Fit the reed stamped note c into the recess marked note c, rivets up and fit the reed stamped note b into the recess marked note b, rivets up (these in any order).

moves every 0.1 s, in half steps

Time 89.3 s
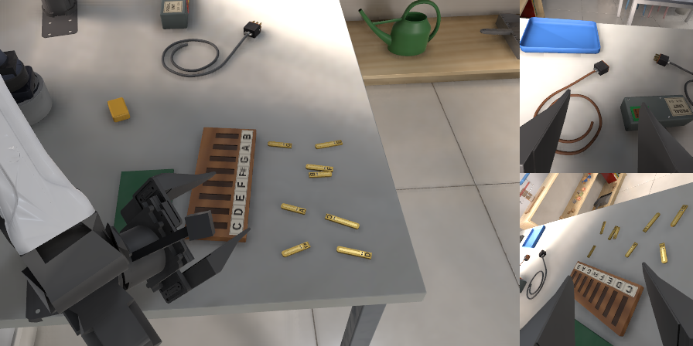C551 R494623343562537569550549429075 L451624513590541487483505401075

R500500500500500500495
R512504505486484497500
R529510514464460492494
R541514518447442487500
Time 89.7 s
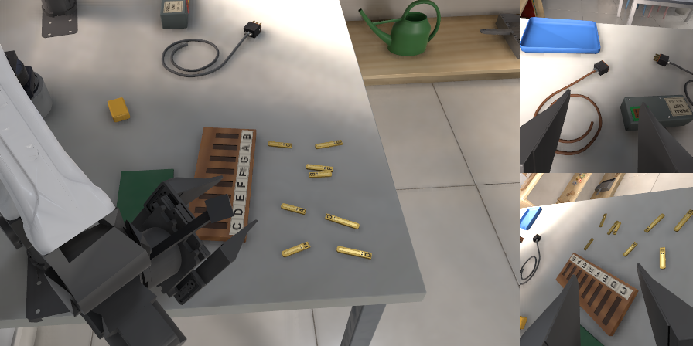C551 R497624344551546573563537432064 L451624513590541487483505401075

R541516520441438483494
R539516516441440481500
R537516514441440479495
R537516510443442477500
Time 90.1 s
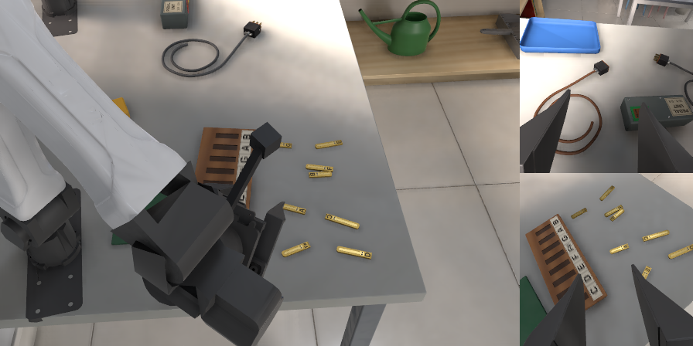C551 R504626348529569567590504456053 L451624513590541487483505401075

R535514508445442477495
R536514506445440477500
R538514506445438477494
R536514506447438477500
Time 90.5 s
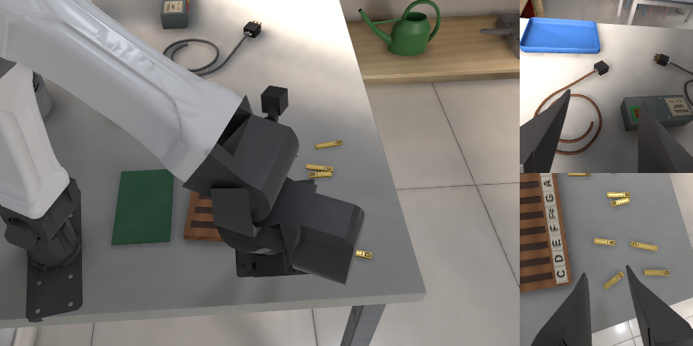C551 R509628349519585550598482493042 L451624513590541487483505401075

R534514506449440477495
R532514506447438477500
R532514504449438477494
R536514504449438477500
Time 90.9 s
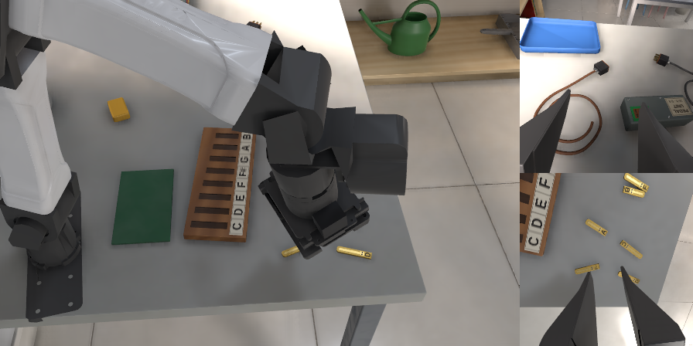C551 R515631350517595525587473541031 L451624513590541487483505401075

R542516506447440477495
R545522510447440479500
R547530509447440479500
R549536509449446481500
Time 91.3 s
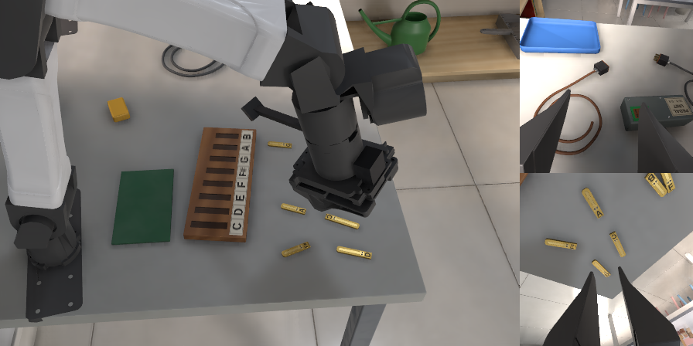C551 R524636351528596496554487583026 L451624513590541487483505401075

R551540511455454482500
R540546508467468490500
R526550501
R512540497494496502500
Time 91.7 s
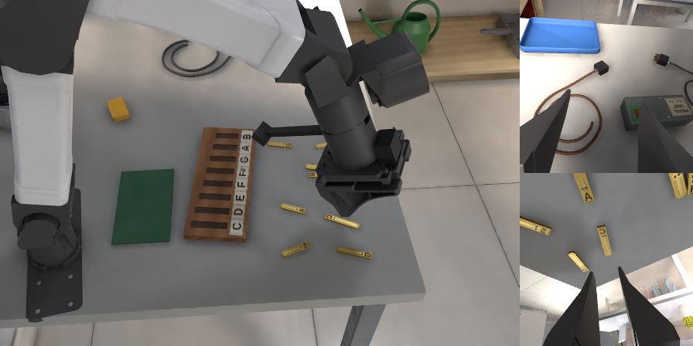C551 R532643352537592485539500592026 L451624513590541487484505401075

hold
hold
hold
R502526498500502504500
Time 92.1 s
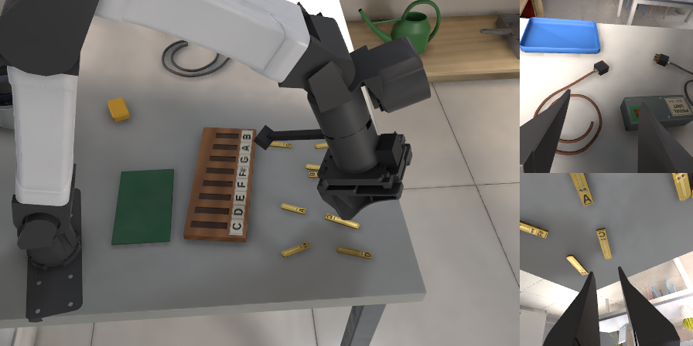C551 R532643352537592485538500592026 L451624513590541487483505401075

R506540500
R506546502500502504500
R504540500500502504500
R502534500
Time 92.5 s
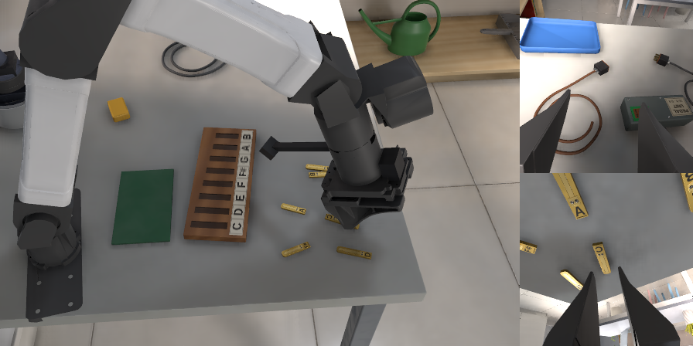C551 R533650353535592485539500592026 L451624513590541487483505401075

R500528502
R498522500
hold
R496516498500502502481
hold
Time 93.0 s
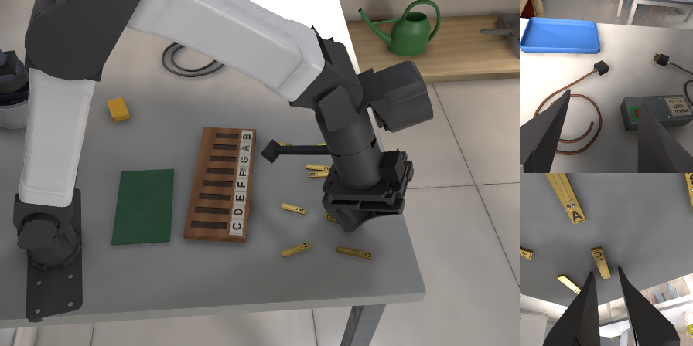C551 R534651353535592485539500592024 L451624513590541487483505401075

hold
R494516500500500504497
hold
R494516500
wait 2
R492486500500500500500
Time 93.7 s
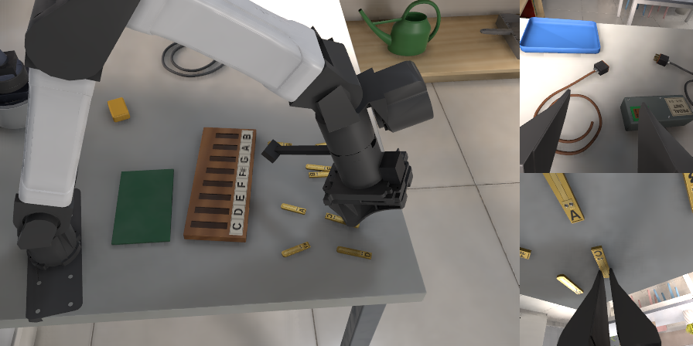C551 R534651353535592485539500592008 L451624513590541487483505401075

R484456501500496498500
R454442499500488496500
R422442498500480492500
R396456498500474492500
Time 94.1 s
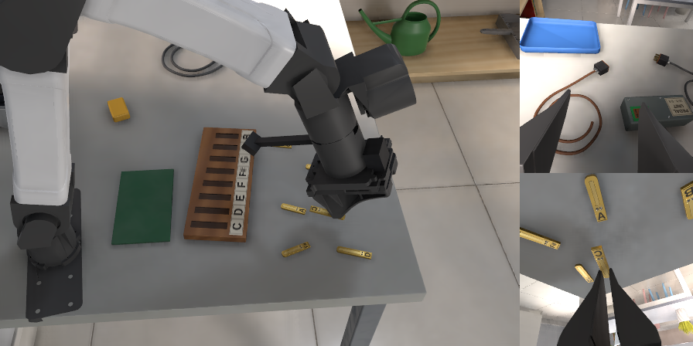C551 R526644352538592487533500594008 L451624513590541487483505401075

R388472496498470492500
R388494496498470494500
R392510496498472496500
R408520499500480496500
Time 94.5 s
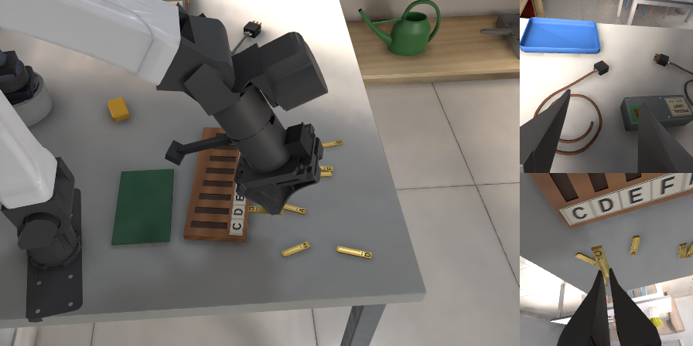C551 R504641351544590493515500599008 L451624513590541487483505401075

R422522500500488498500
R442518501
R458514502
R474510501
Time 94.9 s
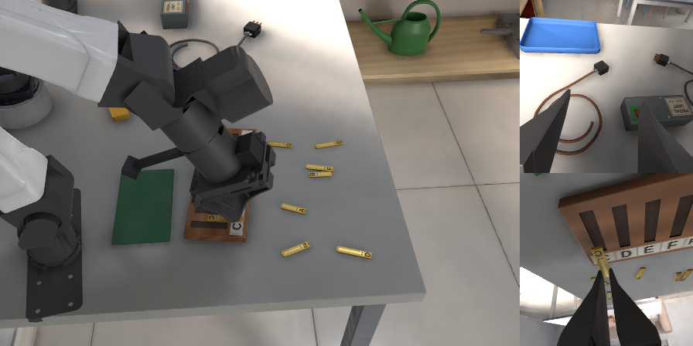C551 R493644351545589495510500599008 L451624513590541487483505401075

R486506501500500500500
hold
hold
R486508503
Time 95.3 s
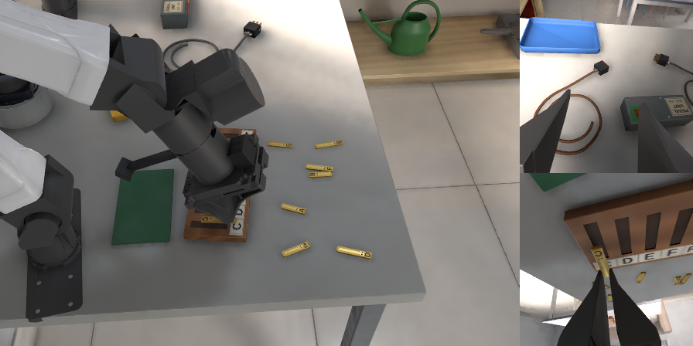C551 R491645351545589495510500599008 L451624513590541487483505401075

R478512503
R480512503
hold
hold
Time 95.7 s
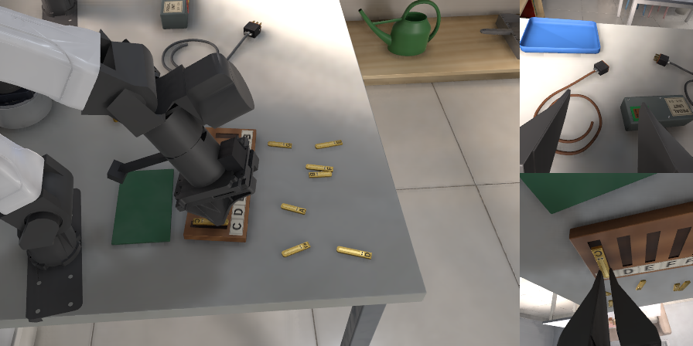C551 R488647351544590495510500599008 L451624513590541487483505401075

R500500500
hold
R496506498
R492510494500500498500
hold
R498504498
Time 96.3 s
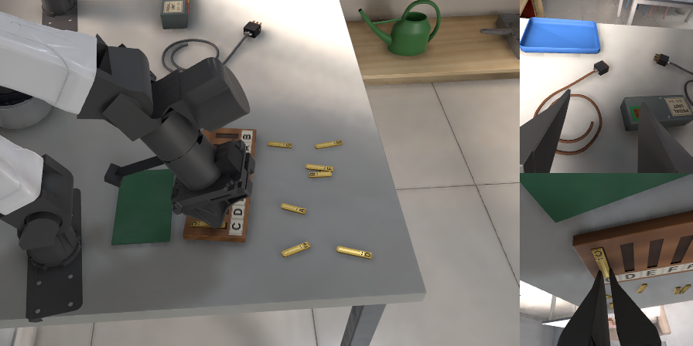C551 R487648351544589495510500599008 L451624513590541487483505401075

hold
hold
R498502498500500500512
hold
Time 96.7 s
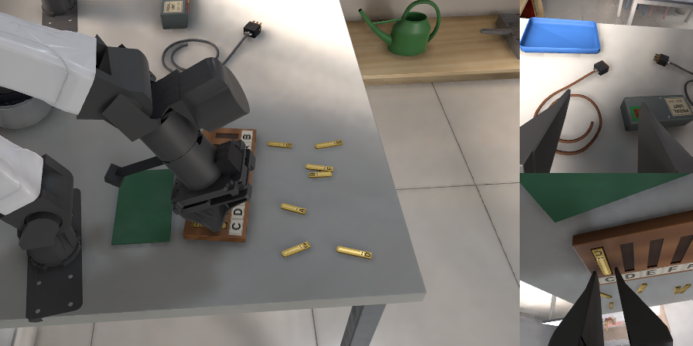C551 R487648351545589495510500599020 L451624513590541487483505401075

hold
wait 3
R509480510
R521458523500498500500
R548446541500494502500
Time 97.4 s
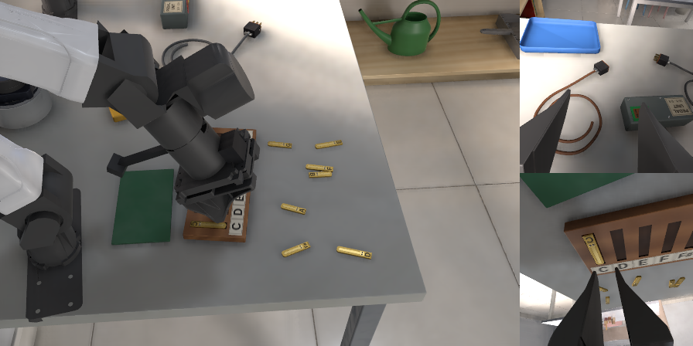C551 R489643354544590496509500600020 L451624513590541487483505401075

R571452556500490504500
R586470565500486508500
R590488567501484510500
R590506567501486510500
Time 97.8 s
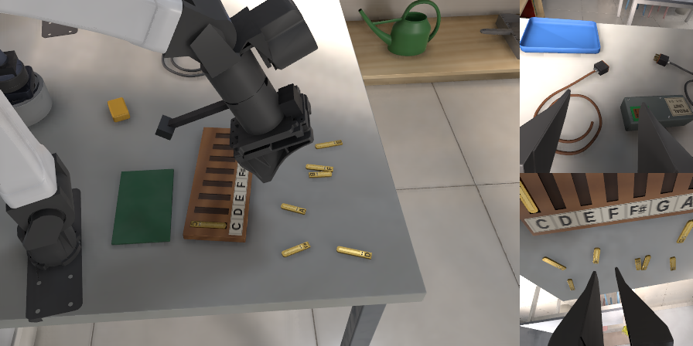C551 R506638366540592500500500600020 L451624513590541487483505401075

R584520563500488508500
R571530552500490506500
R562534541500492502500
R546536528
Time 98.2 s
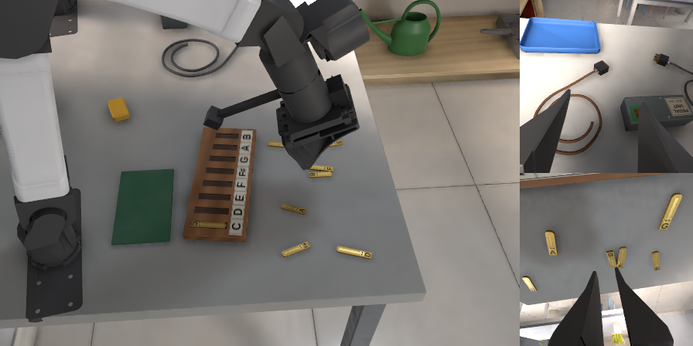C551 R520644374537593502495500600020 L451624513590541487483505401075

R529532518
R517522511
hold
hold
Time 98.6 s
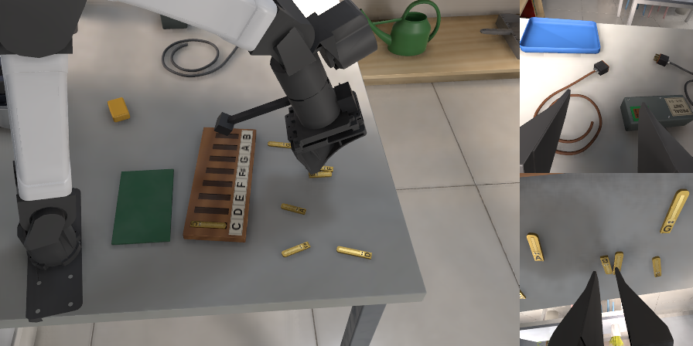C551 R522647375537593502495500600020 L451624513590541487483505401075

hold
R506512504502502502494
R504524500502504502500
R504526502502504502500
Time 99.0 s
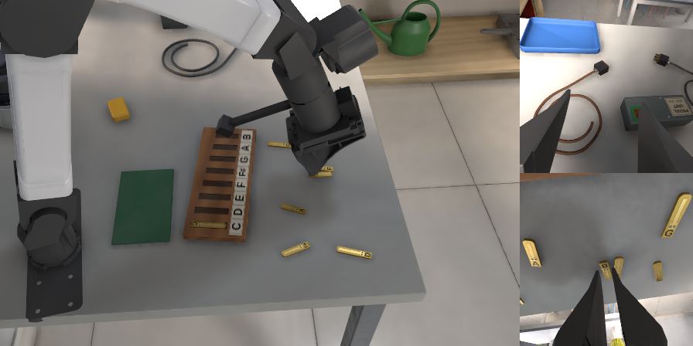C551 R522649375536593502496500600014 L451624513590541487483505401075

R504520502502504500500
R500516500502504502500
hold
hold
R496512492
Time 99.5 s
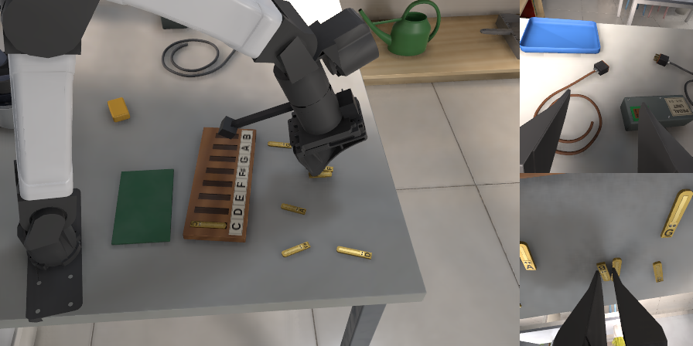C551 R523650376537593502498499600014 L451624513590541487483505401075

R495514488500504504500
R495516488
R496514494
R494514496
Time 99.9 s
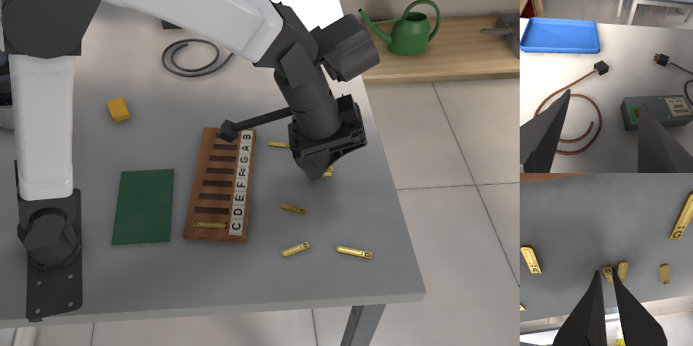C551 R523651374536593501499499600014 L451624513590541487483505401075

R494516496
R494514496500500504493
hold
hold
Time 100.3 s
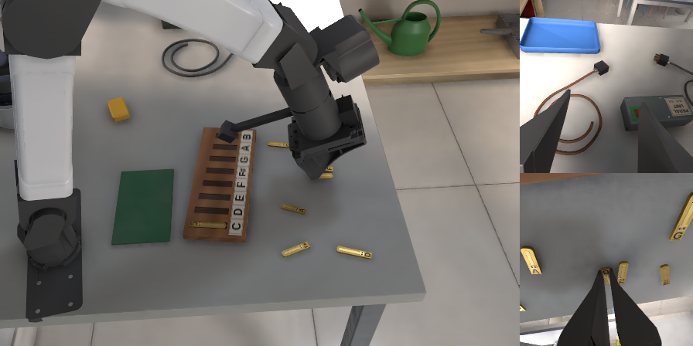C551 R522651374536593502499499600008 L451624513590541487483505401075

R494514496500500504497
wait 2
R486486505500500502500
R475460513500500500500
R445446523498502502500
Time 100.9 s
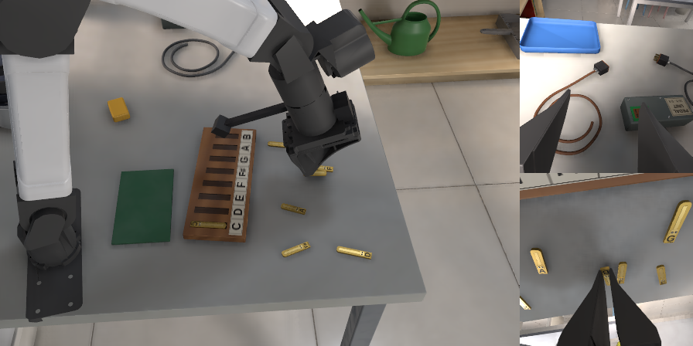C551 R519648375535594501499499600008 L451624513590541487483505401075

R418446537498504500500
R398460546500506502500
R389478548500508504500
R390492546498508506500
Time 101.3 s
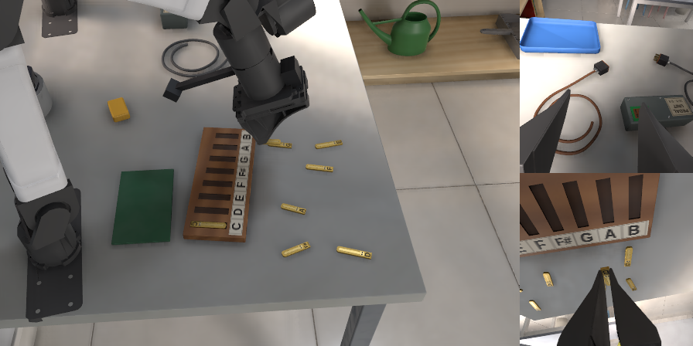C551 R500642385533594500503499600008 L451624513590541487483505401075

R396498544496508504500
R414504537496506502500
R431510528
R455520521498502500500
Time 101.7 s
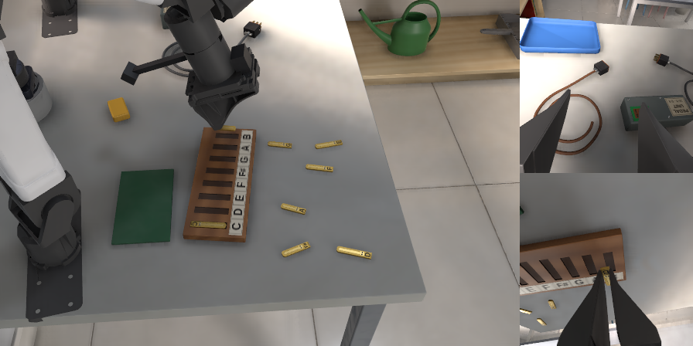C551 R486643392531595498505500600008 L451624513590541487483505401075

R475526513498502500500
R488520509
hold
hold
hold
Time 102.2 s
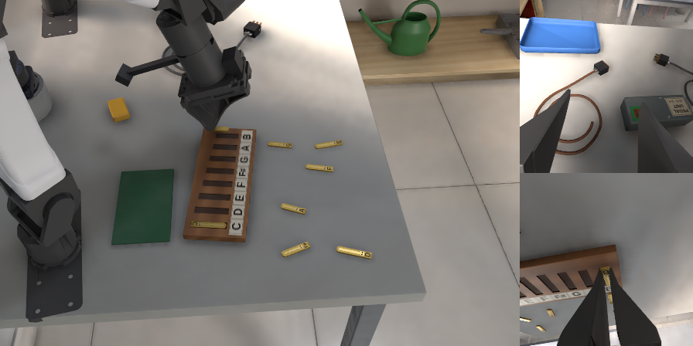C551 R482645395531595498506500600008 L451624513590541487483505401075

R510516491498502500500
R517522487498504502500
R515518489
hold
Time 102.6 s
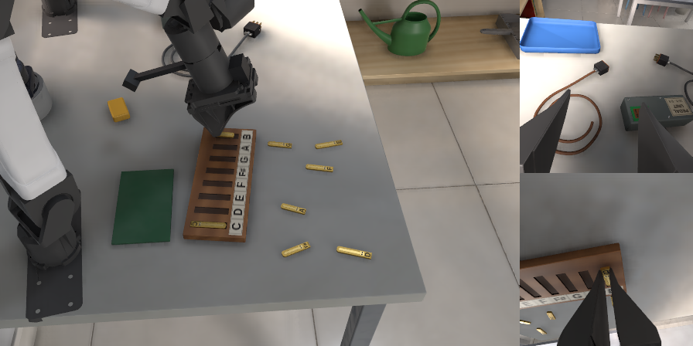C551 R485648393531595497508500600008 L451624513590541487484505401075

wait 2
R504506498
R508508498498500502500
R508506500
R508504500
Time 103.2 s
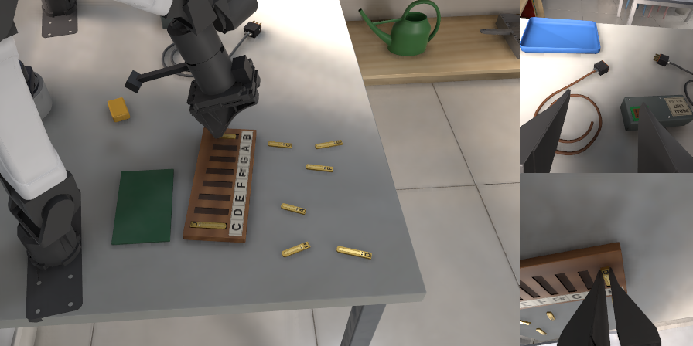C551 R486648393530595497508501600008 L451624513590541487483505401075

R508504500
hold
hold
hold
R506504500498502500500
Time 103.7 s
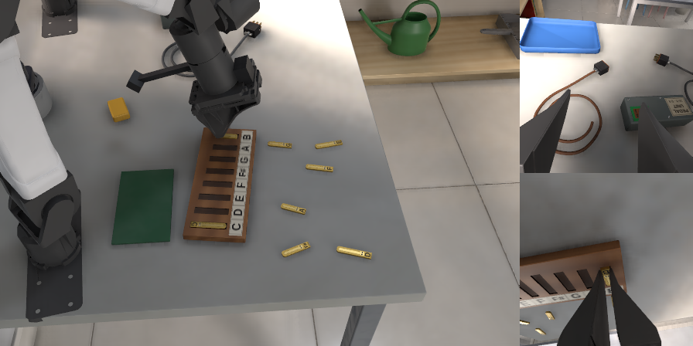C551 R486648393530595497508501600008 L451624513590541487483505401075

R508504502
hold
hold
hold
R506504500500502500512
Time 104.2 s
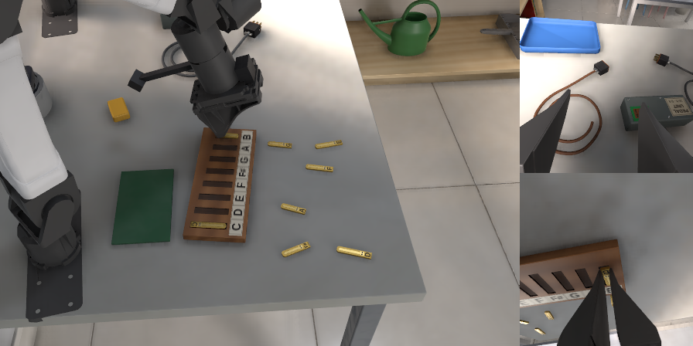C551 R487648393530595496508501600008 L451624513590541487483505401075

hold
hold
R504504500
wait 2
R500478504500500500500
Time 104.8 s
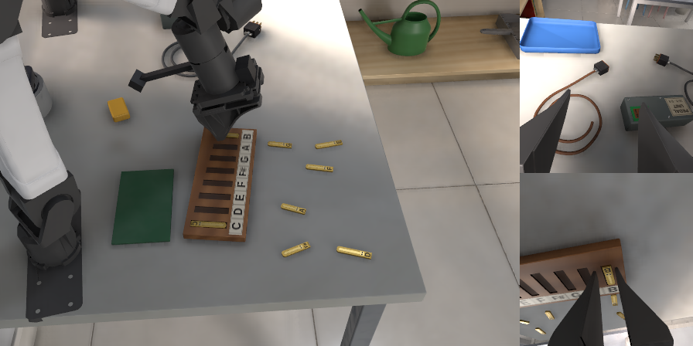C551 R487648393530595496508501600020 L451624513590541487483505401075

R496450506500500498518
R490424507
R482410509502500496535
R472408508
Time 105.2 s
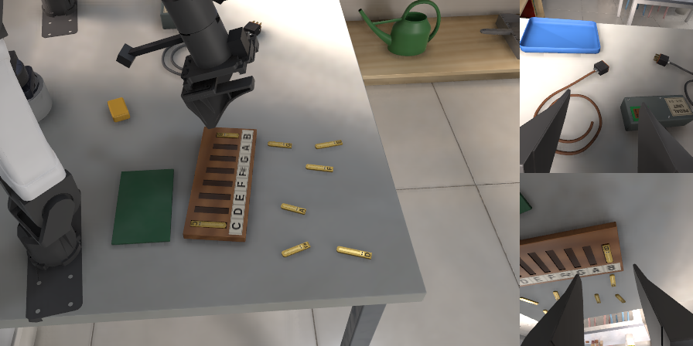C551 R484635394530595496508502600057 L451624513590541487483505401075

R466414506502500496518
R466430504
R470446504
R482466501
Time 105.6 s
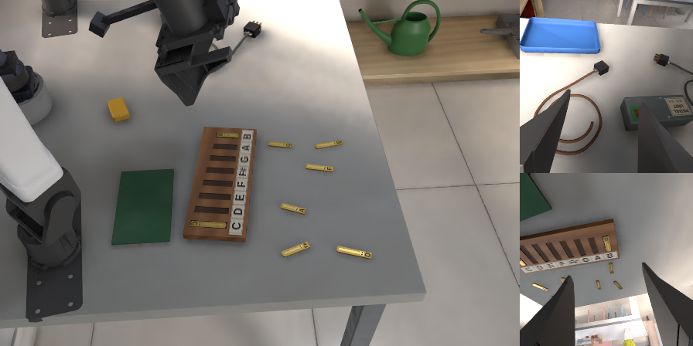C551 R477624394530595496508502600075 L451624513590541487483505401075

hold
hold
hold
hold
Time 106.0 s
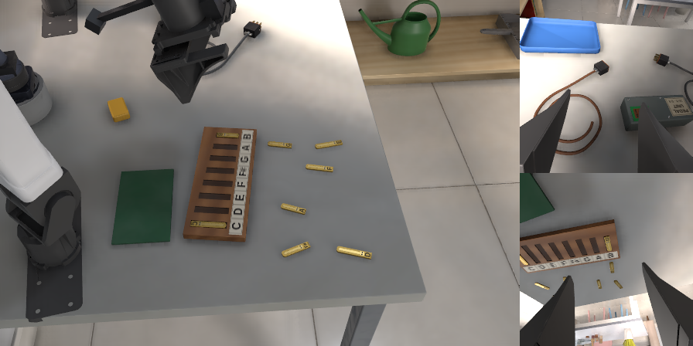C551 R477623394530595496508502600075 L451624513590541487483505401075

hold
hold
hold
hold
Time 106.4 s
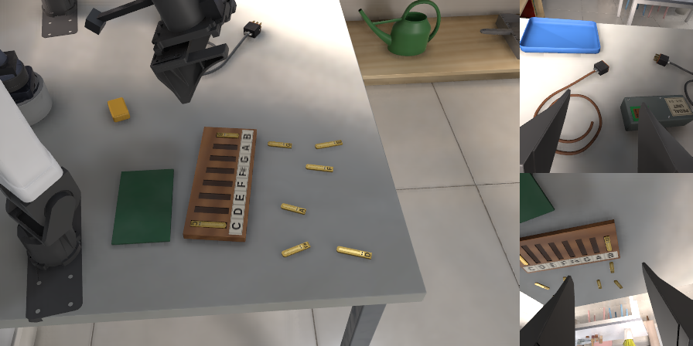C551 R477623394530595496508502600075 L451624513590541487483505401075

done
